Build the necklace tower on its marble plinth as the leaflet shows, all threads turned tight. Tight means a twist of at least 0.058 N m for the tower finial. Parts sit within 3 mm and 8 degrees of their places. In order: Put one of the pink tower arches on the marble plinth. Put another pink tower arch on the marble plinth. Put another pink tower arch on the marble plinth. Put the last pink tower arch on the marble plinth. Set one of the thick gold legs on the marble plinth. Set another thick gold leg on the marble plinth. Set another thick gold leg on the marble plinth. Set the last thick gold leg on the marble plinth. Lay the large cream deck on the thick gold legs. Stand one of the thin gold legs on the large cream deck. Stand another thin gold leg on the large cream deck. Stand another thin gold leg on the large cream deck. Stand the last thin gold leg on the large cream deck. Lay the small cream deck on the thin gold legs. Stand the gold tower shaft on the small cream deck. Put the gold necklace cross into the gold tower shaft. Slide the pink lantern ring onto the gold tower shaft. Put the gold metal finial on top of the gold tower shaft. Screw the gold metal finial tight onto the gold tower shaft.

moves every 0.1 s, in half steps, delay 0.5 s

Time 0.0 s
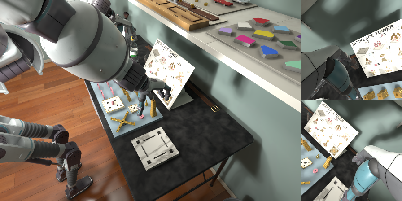C544 R498634382500600499573501568119t521486652i530630654m506630655e430492310 L458624510501600500427500432119t522514652i530370654m506370654e349591564

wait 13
R515502510503506495500t500503501i500497501m500497500
R532502520504510491500t500506501i500494501m500493500
R549504528507516486500t500509501i500491501m500491500
R558506532507518481500t500510500i500490500m500490500
R567506540509522479500t500510500i500490500m500490500
R572506545508524477500t500510500i500490500m500489500e553600457
R577504548508526477500t500511500i500490500m500489500
R580506551508526477500t500511500i500490500m500489500
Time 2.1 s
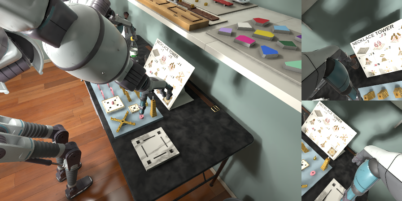C544 R501634384502600501576498566116t521489653i530626655m506627654e432495308 L458624510501600500427500432119t522514652i530370654m506370654e349591564

R580504551506528478500t500511500i500490500m500489500
R578504549507528479500t500511500i500490500m500489500
R573502549505528482500t500510500i500489500m500489500e567628503
R568500544504526484500t500509500i500495500m500495500
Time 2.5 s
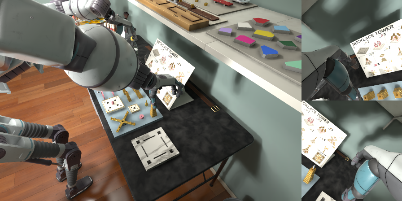C544 R516636393518598505584483552086t522504653i530611655m506612654e443517298 L458623510501600500427500432119t522514652i530370654m506370654e349591564

R556500539503524487500t500502500i500495500m500495500
R543500530503520489500t500502500e533650499
R526502514i500497500m500499500e518596504
R511500503t500510498i500493498m500497499
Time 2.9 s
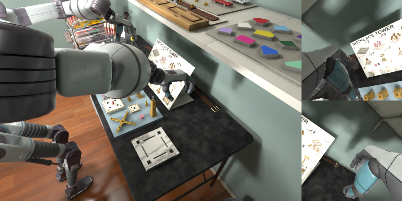C544 R533636403531595504589469534059t521518653i530598655m506597655e457541296 L458624510501600500427500432119t522514652i530370654m506370654e349591564

Rt500502500i500500499m500499500
Ri500502500
hold
Rm500501500
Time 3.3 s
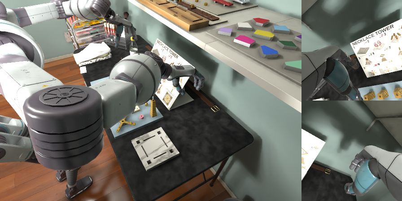C544 R543636409538593501590463521048t522523653i530592655m506591655e463563297 L458624510501600500427500432119t522514652i530370654m506370654e349591564

hold
hold
R500500500
hold
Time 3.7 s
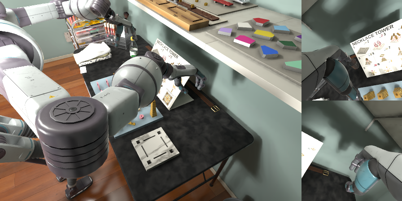C544 R544636410539592501590461520043t521526653i530590654m506590654e464567297 L458623510501600500427500432119t522514652i530370654m506370654e349591564

hold
hold
hold
hold
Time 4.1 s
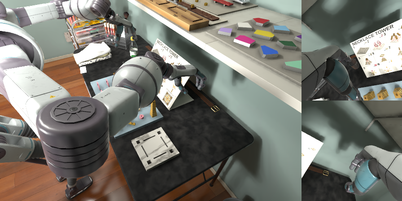C544 R544636410539592501590461520044t521526653i530591654m506591654e464567297 L458624510501600500427500432119t522514652i530370654m506370654e349591564

hold
hold
Re497522497
hold
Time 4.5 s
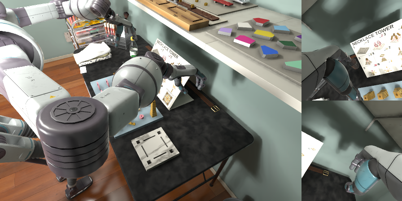C544 R544636410539592501590461520044t521526653i530591654m506591654e464567297 L458624510501600500427500432119t522514652i530370654m506370654e349591564

hold
Re499520498 Le500498500
hold
hold
